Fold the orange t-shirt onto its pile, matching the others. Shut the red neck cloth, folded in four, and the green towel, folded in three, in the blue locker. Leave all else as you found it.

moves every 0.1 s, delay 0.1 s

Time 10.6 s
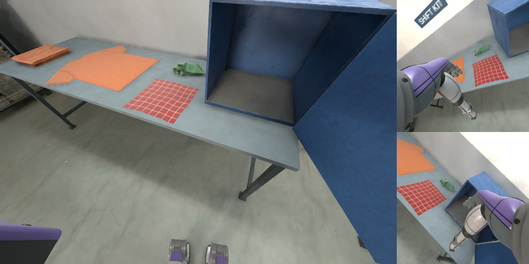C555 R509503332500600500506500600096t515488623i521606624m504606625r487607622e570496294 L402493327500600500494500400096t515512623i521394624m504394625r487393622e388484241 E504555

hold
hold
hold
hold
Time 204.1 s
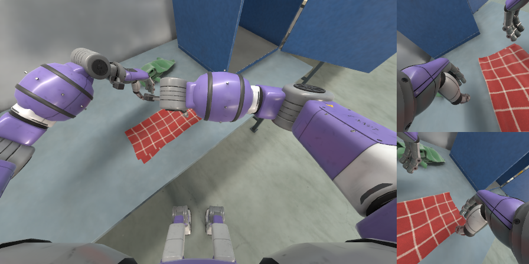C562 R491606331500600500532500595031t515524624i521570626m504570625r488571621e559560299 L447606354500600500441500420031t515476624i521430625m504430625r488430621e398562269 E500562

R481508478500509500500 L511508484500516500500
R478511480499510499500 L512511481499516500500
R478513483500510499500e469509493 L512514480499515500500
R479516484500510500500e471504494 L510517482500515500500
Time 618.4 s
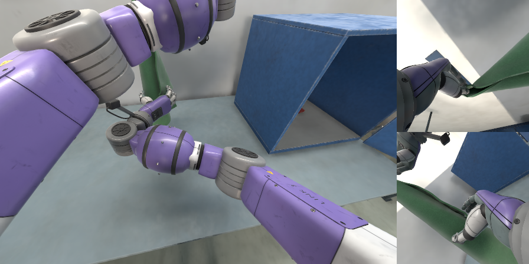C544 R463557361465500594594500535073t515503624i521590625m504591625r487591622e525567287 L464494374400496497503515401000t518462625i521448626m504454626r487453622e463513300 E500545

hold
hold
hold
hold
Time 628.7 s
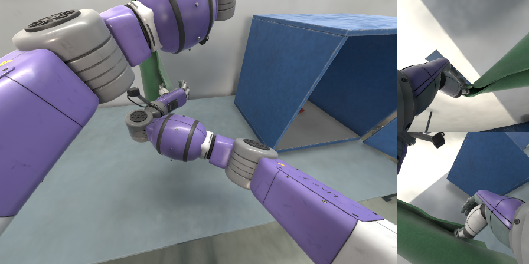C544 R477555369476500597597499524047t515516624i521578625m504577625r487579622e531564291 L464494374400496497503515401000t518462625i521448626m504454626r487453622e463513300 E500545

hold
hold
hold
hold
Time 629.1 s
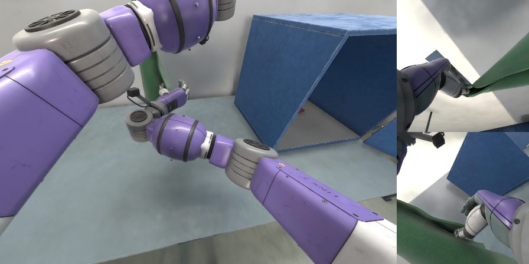C544 R477555369476500597597499524047t515516624i521578625m504577625r487579622e531564291 L464494374400496497503515401000t518462625i521448626m504454626r487453622e463513300 E500545

hold
hold
hold
hold
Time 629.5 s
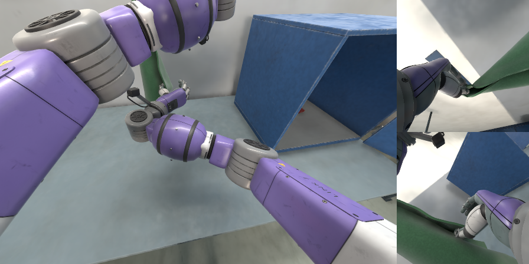C544 R477555369476500597597499524047t515516624i521578625m504577625r487579622e531564291 L464494374400496497503515401000t518462625i521448626m504454626r487453622e463513300 E500545

hold
hold
hold
hold
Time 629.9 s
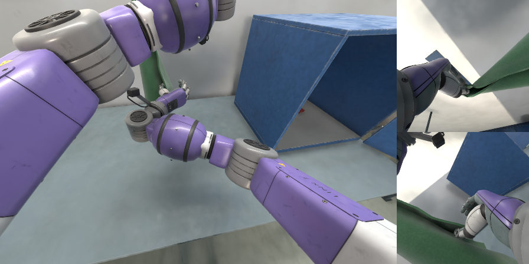C544 R477555369476500597597499524047t515516624i521578625m504577625r487579622e531564291 L464494374400496497503515401000t518462625i521448626m504454626r487453622e463513300 E500545

hold
hold
hold
R498500500t500505500i500495500m500495500r500495500
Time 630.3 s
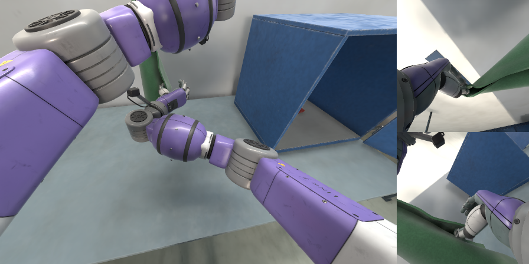C544 R477555369476500597597499524047t515516624i521578625m504577625r487579622e531564291 L464494374400496497503515401000t518462625i521448626m504454626r487453622e463513300 E500545

R496500500
R495499500t500505500i500495500m500495500r500495500
R496499500t500504500i500495500m500495500r500495500
R496500499t500504500i500495500m500495500r500495500
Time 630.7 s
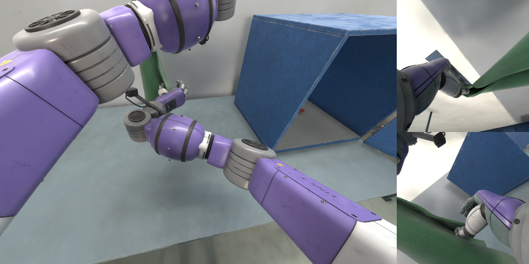C544 R476554369476500597597499524037t515520624i521573625m504573625r487574622e530564291 L464494374400496497503515401000t518462625i521448626m504454626r487453622e463513300 E500545

R496500499t500504500i500495500m500495500r500495500
R497500500t500504500i500495500m500495500r500495500
Rt500504500i500495500m500495500r500495500
Rt500504500i500495500m500495500r500495500
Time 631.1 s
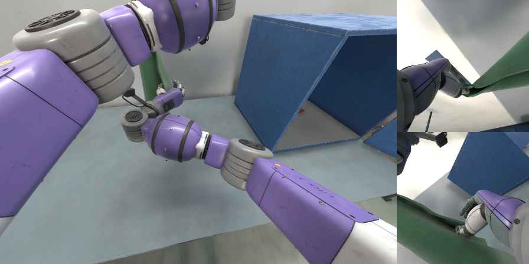C544 R474554369476500597597499524027t515525624i521567625m504567625r487568622e528563291 L464494374400496497503515401000t518462625i521448626m504454626r487453622e463513300 E500545

Rt500505500i500495500m500495500r500495500
Rt500505500i500495500m500495500r500495500
Rt500505500i500495500m500495500r500495500
Rt500505500i500495500m500495500r500495500
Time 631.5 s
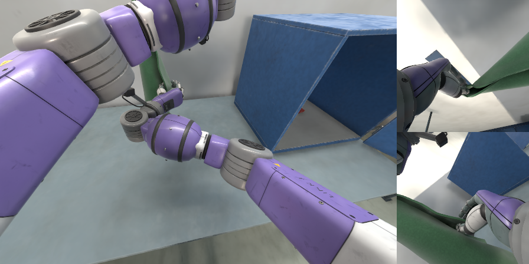C544 R474554369476500597597499524016t515530624i521561625m504561625r487562622e528563291 L464494374400496497503515401000t518462625i521448626m504454626r487453622e463513300 E500545

Rt500505500i500495500m500495500r500495500
Rt500505500i500495500m500495500r500495500
Rt500505500i500495500m500495500r500495500
Rt500505500i500494500m500495500r500494500
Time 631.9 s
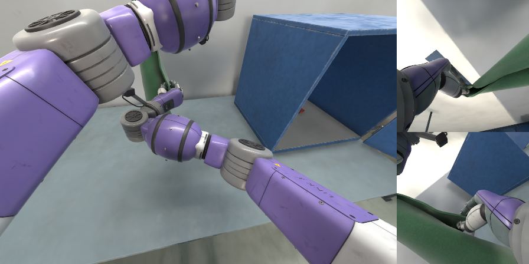C544 R474554369476500597597499524004t515536625i521555626m504555625r487556622e528563291 L464494374400496497503515401000t518462625i521448626m504454626r487453622e463513300 E500545

Rt500506500i500494499m500495500r500494500
Rt500507499i500493498m500495499r500494500
Ri500496499m500499499
Rt502523491i498486494m501494496
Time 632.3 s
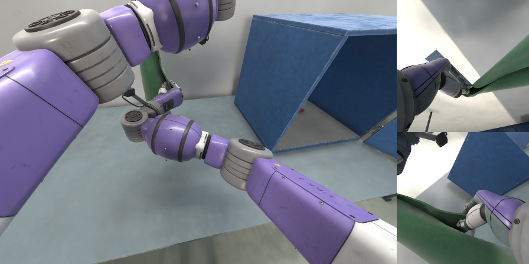C544 R474554369476500597597499524000t515537626i522553626m504550626r487549622e528563291 L464494374400496497503515401000t518462625i521448626m504454626r487453622e463513300 E500545

Rt504538481i497477489m501489494
Rt507547472i496471485m501486492
Ri497471485
Rt507544473
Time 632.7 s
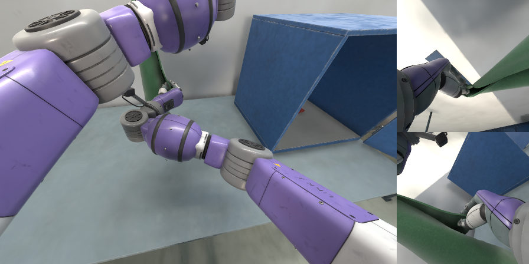C544 R474554369476500597597499524000t514540625i521552626m503549625r487547622e528563291 L464494374400496497503515401000t518462625i521448626m504454626r487453622e463513300 E500545

Rm501486492
Rt507544473
hold
hold
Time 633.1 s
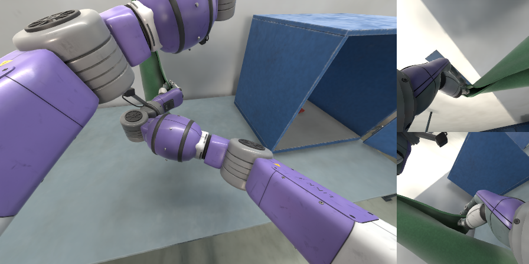C544 R474554369476500597597499524000t515540625i522551626m504549625r487547622e528563291 L464494374400496497503515401000t518462625i521448626m504454626r487453622e463513300 E500545

Ri496472485
hold
hold
hold
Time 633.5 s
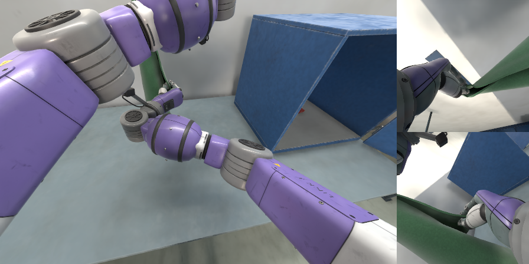C544 R474554369476500597597499524000t514540625i522551626m504549625r487547622e528563291 L464494374400496497503515401000t518462625i521448626m504454626r487453622e463513300 E500545

hold
hold
hold
hold
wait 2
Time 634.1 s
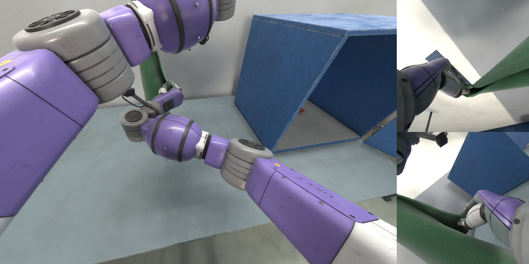C544 R474554369476500597597499524000t514540625i522551626m504549625r487547622e528563291 L464494374400496497503515401000t518462625i521448626m504454626r487453622e463513300 E500545

hold
hold
hold
hold
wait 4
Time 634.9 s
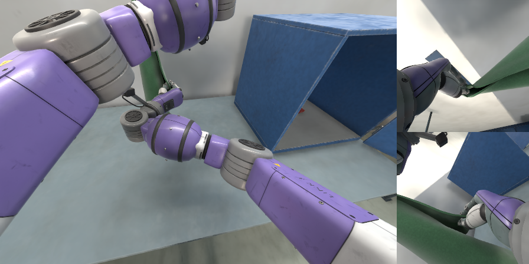C544 R474554369476500597597499524000t514540625i522551626m504549625r487547622e528563291 L464494374400496497503515401000t518462625i521448626m504454626r487453622e463513300 E500545

hold
hold
hold
hold
R505499499499499498500 L500500499500501497500
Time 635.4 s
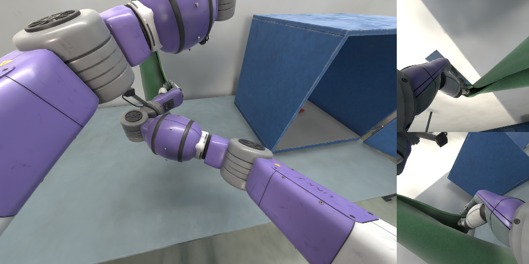C544 R474554369476500597597499524000t514540625i522551626m504549625r487547622e528563291 L464494374400496497503515401000t518462625i521448626m504454626r487453622e463513300 E500545

R511497499497497495500e519498507 L501501498501501494500
R517495499496496492500e529497509 L502501497501502490500
R521494498495494490500e534502506 L503502497501503488500
R523493498495493489500e535507501 L502502496501503487500
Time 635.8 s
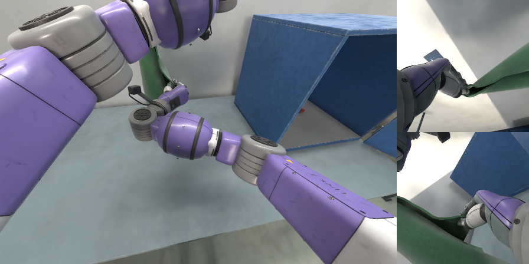C544 R479553369472507596596492528000t514540625i522551626m504549625r487547622e535563293 L464495373400507499502515401000t518462625i521448626m504454626r487453622e463512300 E500545

R523492498495493489500e533508499 L501502496502503486500
R522492498495494490500 L501502496502502486500
R522491498495494489500 L501503496501502485500
R522490498495493489500 L502502496502503486500
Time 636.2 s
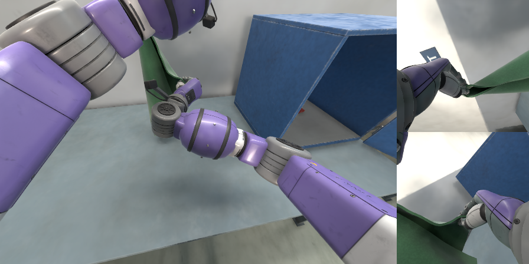C544 R489550368465519592590480539000t515541625i522551626m504549625r487547622e550565293 L465497372404528504501517402000t518461625i521448626m504454625r487453622e460512300 E500545

R522491498494493489500 L501502496502504486500
R522492498494493489500 L500502496501503486500
R520492498495494489500e531486500 L501502496501503486500
R520490499495494489500 L501503496502503486500
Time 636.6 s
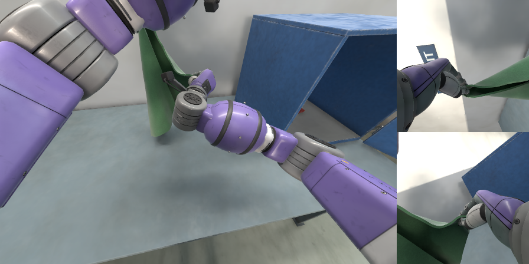C544 R498547366460533586581469550000t515541625i522551626m504549625r487547622e564562294 L466499370412547509500519402000t518461625i521447626m504454625r487453622e457512300 E500545

R520490499494493489500 L501503496502503486500
R520489498494493489500 L500503496501503486500e489503500
R519488498495493489500 L501502496501503486500e488503499
R517487499495493489500 L500502496501504486500e488505500
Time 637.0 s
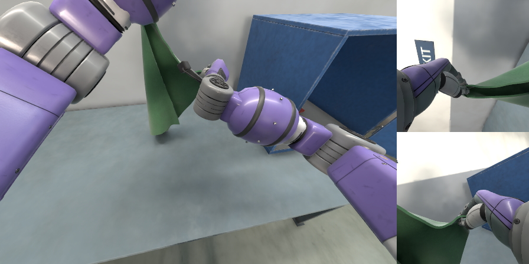C544 R506543365459546578570461560000t515541624i522551626m504549625r487547622e576556293 L467501369425564515499522402000t518461625i521447626m504455625r487453622e453513300 E500545

R516488499494493489500 L500503496501504487500e490507501
R516486498494493489500 L499503496501503486500e489508500
R516484499495494489500 L501503496502504486500e487504500
R515485499495494489500 L500503497502504487500e484503499
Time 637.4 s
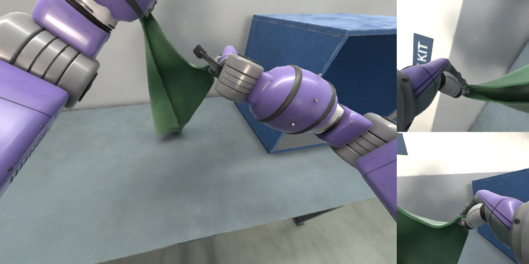C544 R514538365460559570556456570000t515541624i522551626m504549625r487547622e586548291 L468503367441578521498525403000t518461625i521447626m504455625r487453622e448516301 E500545

R513486499494493489500 L499504497501504486500e484502499
R512485499494493490500 L500503496501504486500e483502498
R512484499494493490500 L500503496501504486500e484505498
R511483499495493489500 L500503496501504487500
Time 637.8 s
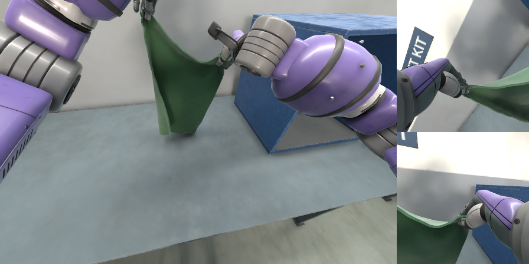C544 R519532364464571561541454578000t515542624i522551626m504549625r487547622e592539290 L468504366459588526497527404000t518461625i521447626m504455625r487453622e441517300 E500545

R510484499495494489500 L500504496501504487500
R510483499494494489500 L499504496501504486500
R509483499494493489500 L499504497501505486500
R508483499495493489500 L500504497501505487500
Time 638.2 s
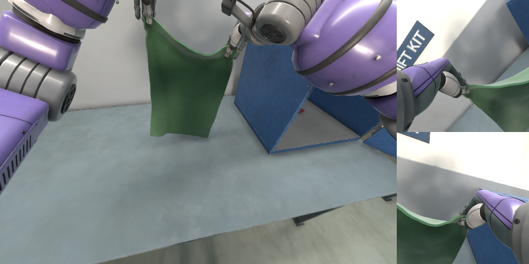C544 R524525363471581551526455585000t515542624i522551626m504549625r487547622e595531289 L469506364480593530497530405000t518461625i521447626m504455625r487453622e436522299 E500545

R508482499495494489500 L500504496501505487500
R507482499494494489500 L499504496501505487500
R506482499494493489500 L499504497501505486500
R505482499495493489500 L499505497500505486500
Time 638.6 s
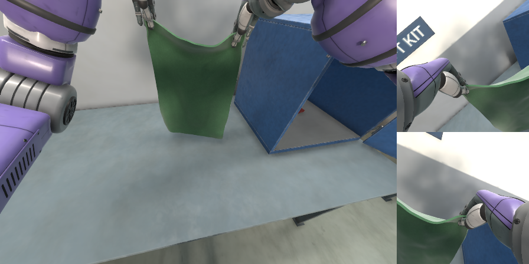C544 R528518362480589542510459591000t515542624i522552626m504549625r487547622e594523289 L470508363501595532496532405000t518461625i521447626m504455624r487453622e432529299 E500545

R505483499495494490500e494480501 L500505497500505487500
R504485500496495492500e495482500 L500504497501504489500
R503490500497496494500 L500502498501502493500
R502494500 L500501499500501496500t504456473
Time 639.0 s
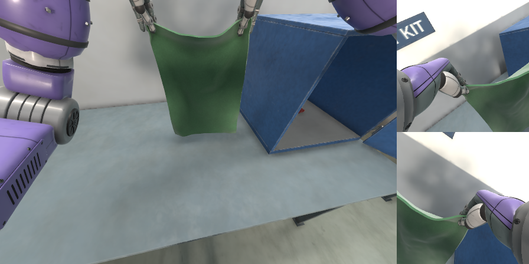C544 R530511362489593535496465594000t515542624i522552626m504549625r487547622e592515289 L470510362520592533496534406000t518461625i521447626m504455624r487453622e429537298 E500545

hold
hold
hold
hold
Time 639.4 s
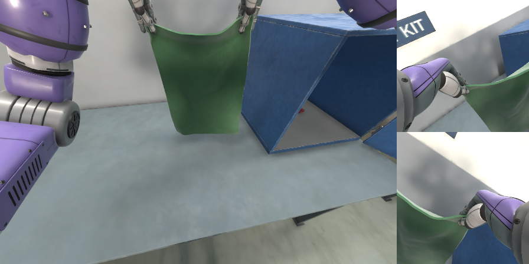C544 R530510362491594534495466594000t515542624i522552626m504549625r487547622e591514289 L471510362522592532496534406000t518461625i521447626m504455624r487453622e429538297 E500545

hold
hold
hold
hold
